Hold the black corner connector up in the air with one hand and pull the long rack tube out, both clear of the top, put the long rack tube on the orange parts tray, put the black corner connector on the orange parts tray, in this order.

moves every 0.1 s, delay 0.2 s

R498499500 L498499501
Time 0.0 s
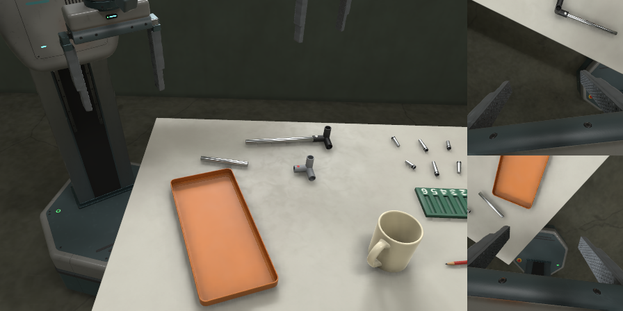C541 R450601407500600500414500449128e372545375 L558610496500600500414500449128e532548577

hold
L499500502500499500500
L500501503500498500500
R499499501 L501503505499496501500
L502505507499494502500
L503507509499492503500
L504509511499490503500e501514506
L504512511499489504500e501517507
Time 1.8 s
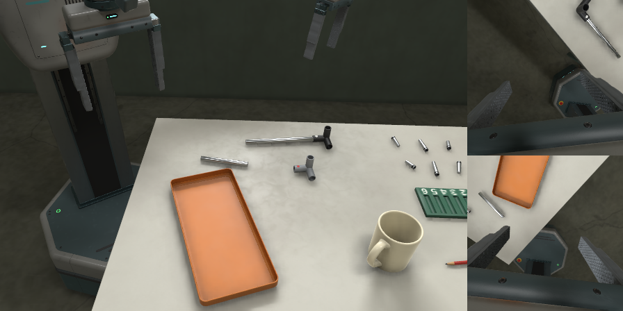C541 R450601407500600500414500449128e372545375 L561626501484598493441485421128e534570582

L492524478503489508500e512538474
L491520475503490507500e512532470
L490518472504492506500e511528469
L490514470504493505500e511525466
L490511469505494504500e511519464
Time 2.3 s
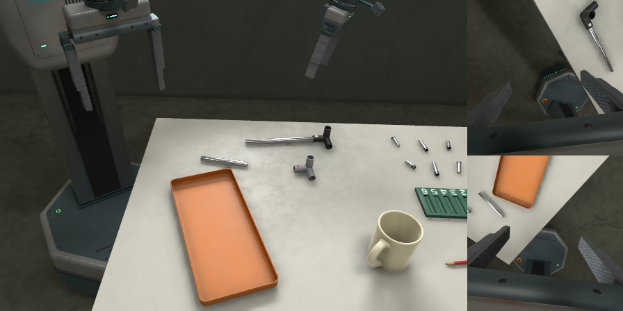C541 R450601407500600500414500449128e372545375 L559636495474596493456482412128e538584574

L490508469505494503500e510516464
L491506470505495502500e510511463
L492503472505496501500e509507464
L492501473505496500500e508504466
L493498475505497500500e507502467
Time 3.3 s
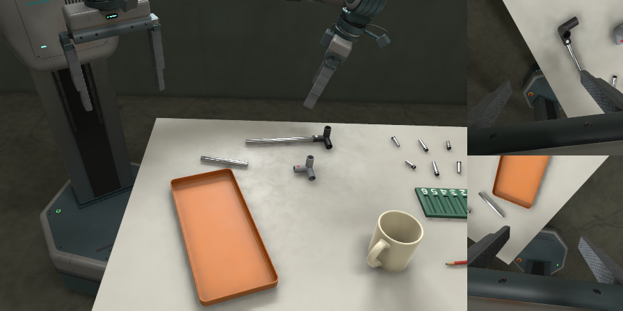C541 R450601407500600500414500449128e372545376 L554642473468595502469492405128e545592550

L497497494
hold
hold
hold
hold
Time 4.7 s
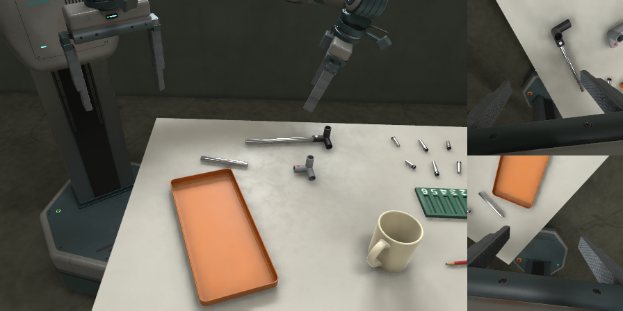C541 R450601407500600500414500449128e372545376 L553640469469595504471495405128e546592545

R507526513498490499460 L495509486502489504460
R509533516498487499460 L496512482503486505460
R511539519498485499477 L495514478504483506460
R513541521498483499500 L494515476504482506467
R512540520498484499500 L494514478503483506500
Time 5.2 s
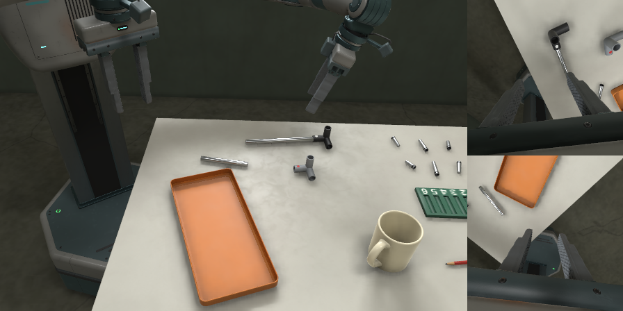C541 R453609410500600498420499441044e375548375 L552643465465593503482496402064e546593542

R511537519497485499500 L494512480503485505500
R509531516498487499500 L496510484502487504500
R507525514498489499500 L496507486502490503500
R504516509 L497505491501493502500
hold
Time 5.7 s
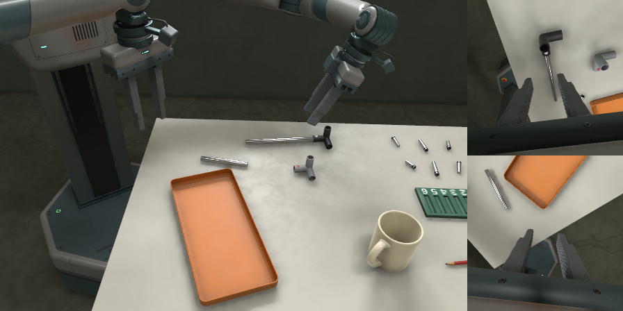C541 R458624418502600495433498425044e383557377 L550649456457590499503500400046e546597536

hold
R499500501
hold
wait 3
R497498501
hold
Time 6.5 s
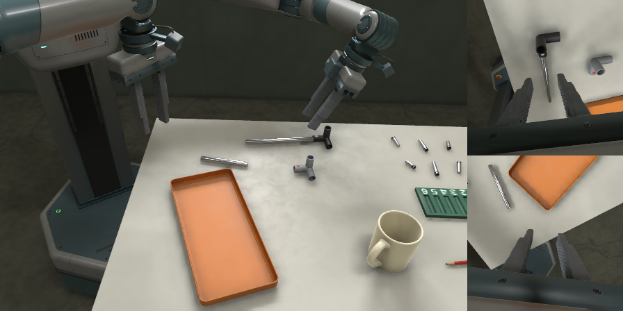C541 R459627419503600495437498423044e385560377 L550650455456590498508501400046e545598534

hold
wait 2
L505503501500501500500
L512509501
R499499500 L517518501500502500500
L518525501
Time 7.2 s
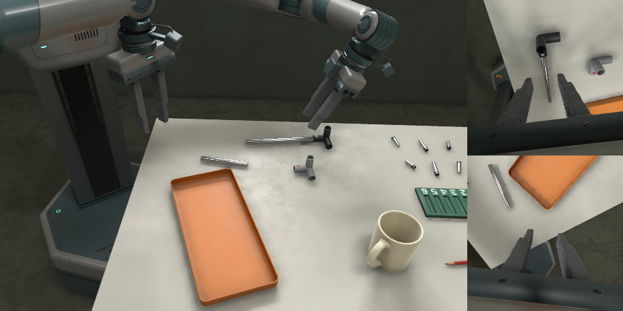C541 R458627419503600495437498423044e385560377 L550650455456590498508501400046e545598534

L513529502
L507528501
L502524501
L500518500
L499511501
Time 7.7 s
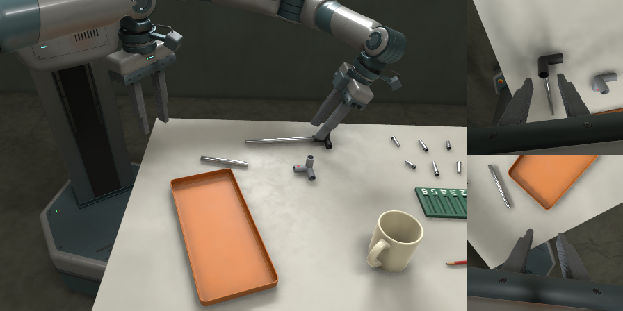C541 R459627419503600495437498423044e385560377 L556659455455589499506501400046e545601531

hold
L499501500500500500500
hold
L499499500
hold
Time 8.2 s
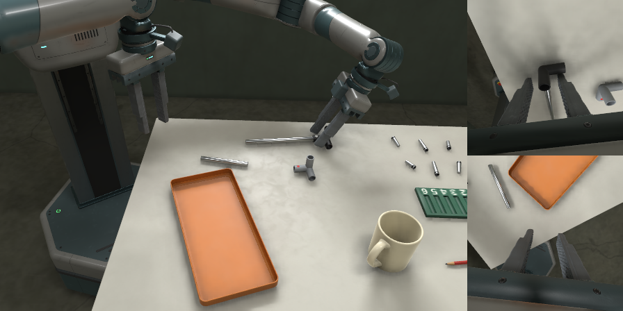C541 R458627419503600495437498423044e385560377 L556665455456590499506501400046e544603531

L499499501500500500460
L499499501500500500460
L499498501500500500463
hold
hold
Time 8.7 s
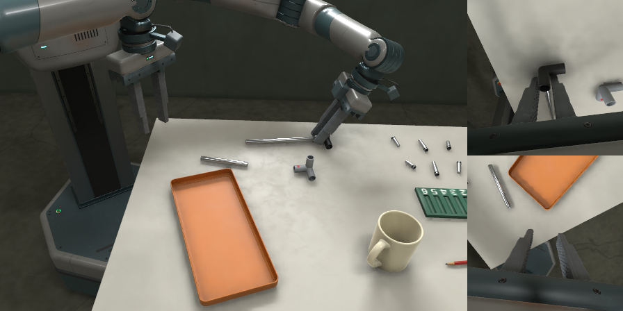C541 R458627419503600495437498423044e385560377 L557665455455589499506501400017e544603530

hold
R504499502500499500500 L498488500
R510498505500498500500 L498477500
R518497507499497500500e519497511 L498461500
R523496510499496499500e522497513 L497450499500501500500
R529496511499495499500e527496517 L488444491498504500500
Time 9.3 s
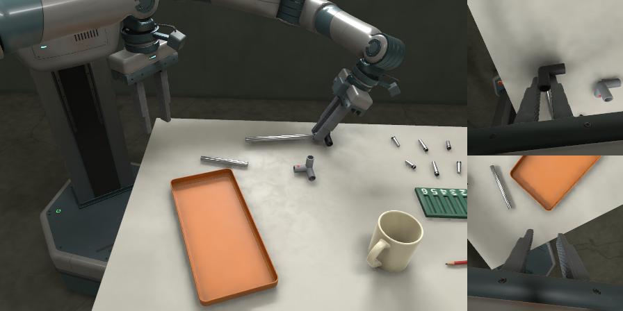C541 R460627420502600495437498422044e386560378 L557662455456590499506501400017e545603531

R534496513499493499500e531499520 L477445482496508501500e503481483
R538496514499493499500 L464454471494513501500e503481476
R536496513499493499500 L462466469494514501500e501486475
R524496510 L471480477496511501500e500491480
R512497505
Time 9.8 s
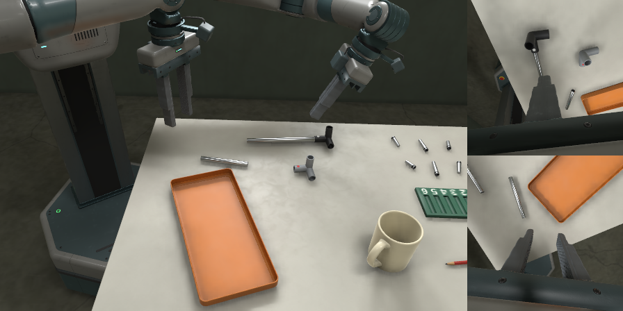C541 R473626424503600494444497417044e396558384 L550642449455589499497497400000e546596528

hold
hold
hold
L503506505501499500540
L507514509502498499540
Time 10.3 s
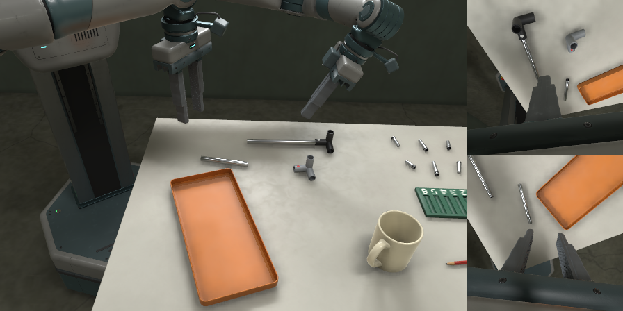C541 R478625426504600494447497416044e401558388 L545638445454589500490494401000e546593524

L511523514504496499530
L514526516505496499500
L513526516505496499500
L511522514504497499500
L507515509
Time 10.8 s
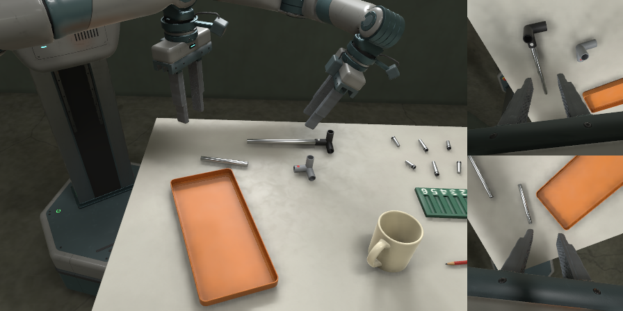C541 R478625426504600494446497416044e401558388 L548644448455589501493498400046e546595525

hold
hold
hold
hold
L505503501500499499500
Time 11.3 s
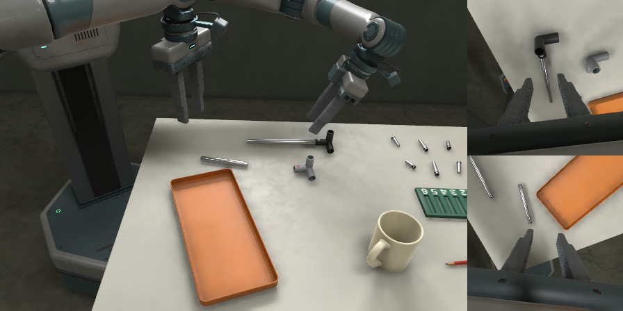C541 R478625426504600494446497416044e401558388 L551651451455589503495501400046e546596527

L512508501
L516517501
L517524500
L512528500
L507528500
L502524501
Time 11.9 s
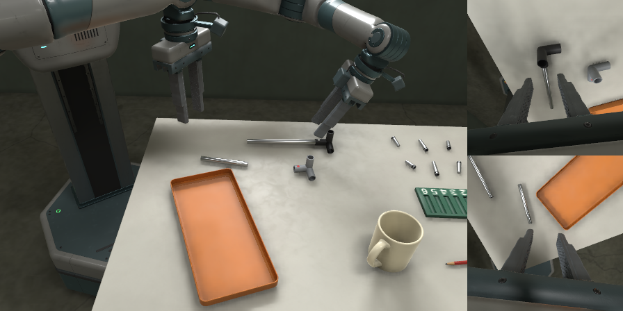C541 R478625426504600493446497416044e401558388 L555654452456590503496501400046e545598525

L499518501
L499511501
hold
L499501500
hold
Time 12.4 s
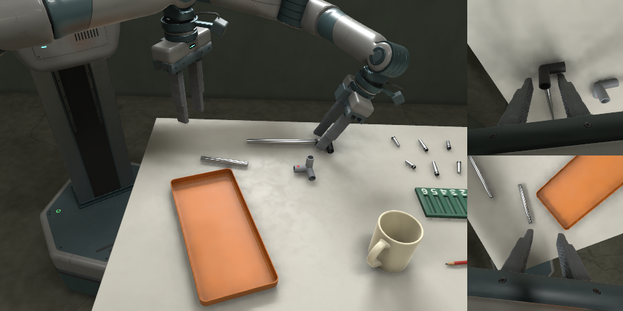C541 R478625426504600494446497416044e401558388 L558664452456590503496501400046e545601524

hold
L498498500500500500460
L498498500500500500460
L498498500500500500460
hold
L499499501
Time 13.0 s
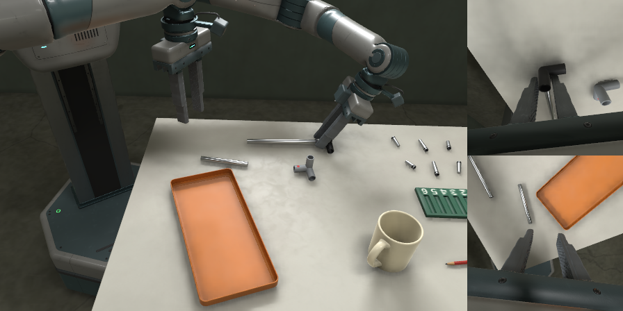C541 R478625426504600494446497416044e401558388 L558665452456590503496501400025e544602524

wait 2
R503499502500499500500 L499489501
R507498504 L499477500
R513498506499498500500 L498461500
R517497508499497500500 L496450499e503480498
R522496509499496500500 L488445493498503501500
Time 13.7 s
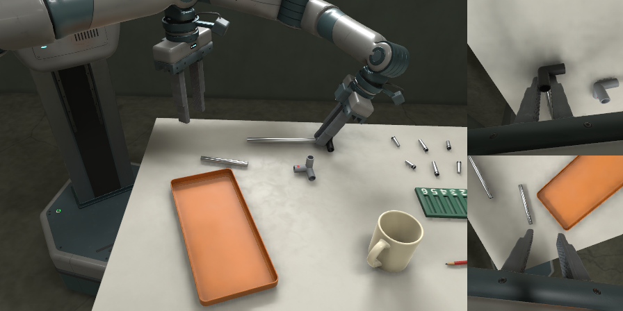C541 R479625426504600494447497415044e402558389 L558663452456590503496501400017e545601524

R524496509499495500500 L478445485496506501500
R525496510499495499500 L465453475494510502500e501481486
R524497509499496499500 L456462468493513502500e500484480
R523497509499496499500 L449473464492515502500e499490474
R521497508499497499500 L446480461492516503500e496498472
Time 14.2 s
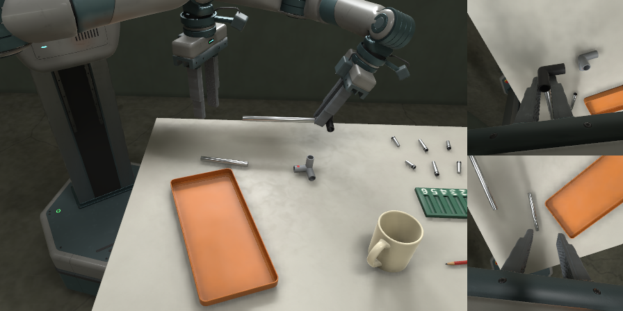C541 R486624429503600493451495413044e409558395 L554645449456590502493499400017e546594523

R518497507499497499500 L446486461491516503500
R514497506 L447488461491516503500
R509498504499498499500 L451490465492515502500
L456491469493513502500
L464492475494510501500
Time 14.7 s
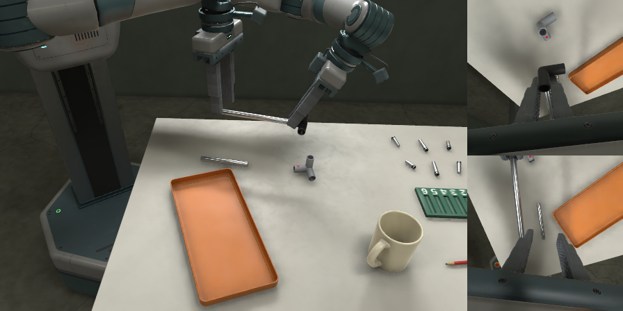C541 R496624433504600492455495411044e416558401 L533636433454589502471487405017e545591513

L471494480495508501500
L481496488
L489497494498503501500
hold
hold
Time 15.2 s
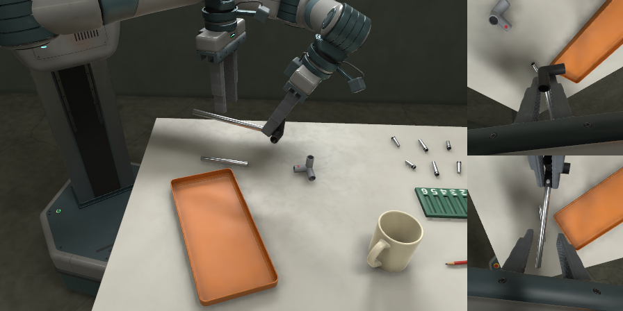C541 R497624433505600491456494410044e417558403 L520633423453588502458479412017e543593504

hold
R499506500
R499514499501500500500
R500522499
R500525499
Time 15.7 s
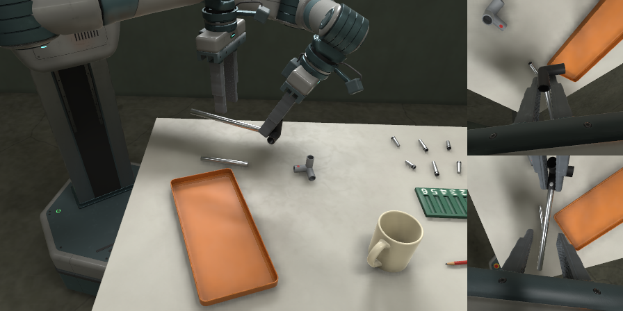C541 R497624433505599491456494410044e417558403 L519633422452588501457478412017e543593504

R500524498
R500519499
R499512500
R499506500
hold
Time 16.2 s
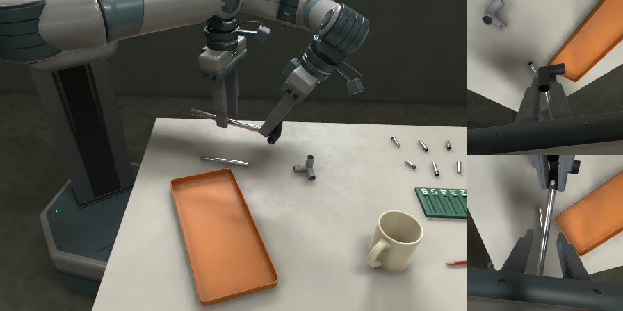C541 R498633432505600492456495410044e417564402 L519633422452588501457478412017e543593504

hold
hold
hold
R498499501500500500460
R498499501500500500460
R498499501500500500460
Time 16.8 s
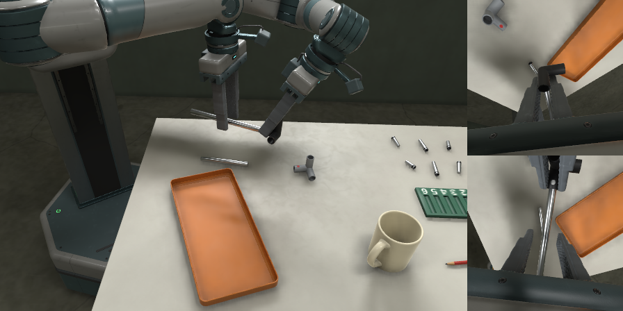C541 R498635432505600492456495410044e417565402 L519633422452588501457478412017e543593504

R498499500500500500488
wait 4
R490499505501500502500 L499499500499500498500
R480499510501500503500 L499499500499499497500
R464499518
R451500524
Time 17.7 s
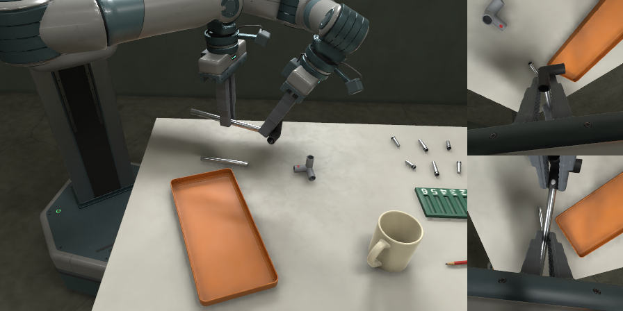C541 R498635432505600492456495410011e417565401 L519633422452588501457478412017e543593504

R449500525501500502500 L505497498499499498500
R459499519500500499500 L501497500500500501500
R475499512
hold
hold
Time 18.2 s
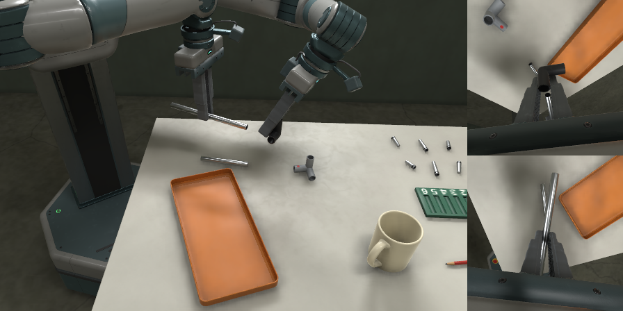C541 R485635438504600492456495410011e411563395 L519633422454589501457478412017e543593504

hold
R498499501
hold
hold
R502500490500504499500 L497498501500498500500
R506501478500508499500 L496499502500496501500
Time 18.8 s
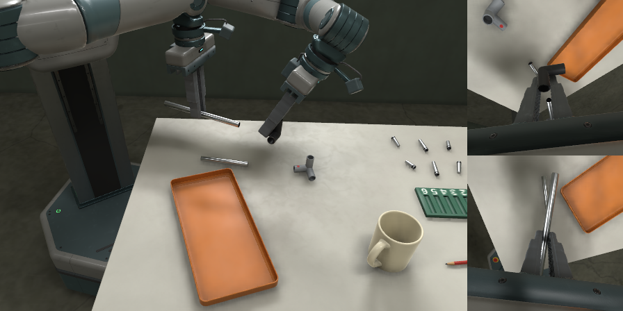C541 R480635441505600492456495410011e410563394 L519633422452588501457478412017e543593504

R511503462501514499500 L495499503500494501500
R514505450501519499500 L494499504499492502500
R517506441501523499500 L493499504499490502500
R518506436501525499500 L492499505499488502500
R519506434501525499500 L491499506499487502500
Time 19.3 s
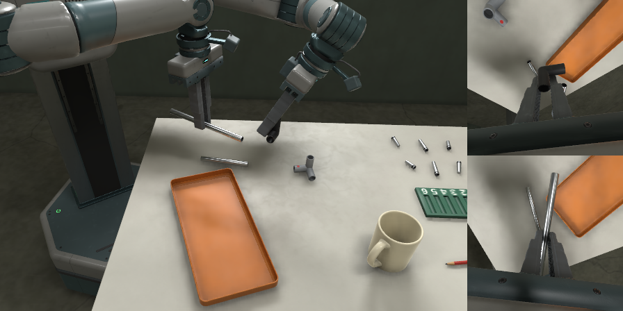C541 R484636431504600493446496416011e408565392 L518633423452587498462478410017e543594506

R520507432501526498500 L490499507499486503500
R520509432501526498500 L490499507499485503500e504501524
R520511432500526498500 L490499507500485503500
R520517433500525498500 L491499507500485503500
R519524436500524498500 L491499506499486503500
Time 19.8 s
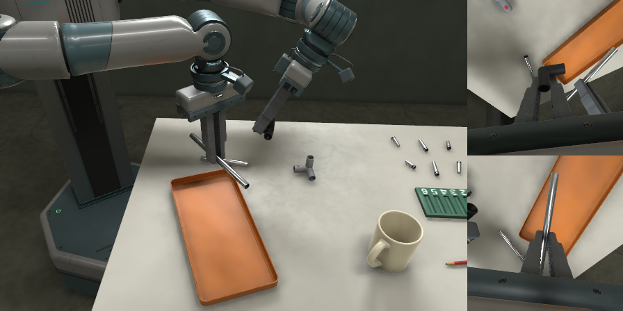C541 R493640403502600495419499442011e407569390 L515634425450586488482475405017e545595515

R515535448500520498500 L492499506499487503500
R511544461499515499500 L492499505499488503500
R506548478499509499500 L493499505500490502500
R502546489 L494498504500491502500
R500538497 L494498504500492501500
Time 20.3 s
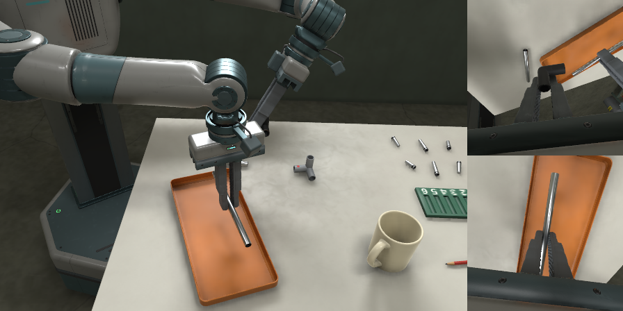C541 R499652381502600495406500467011e412577395 L512634427450584478500474403017e546595525

R499529500 L495499503499493501500
R498518501 L496499503
hold
hold
R498500501
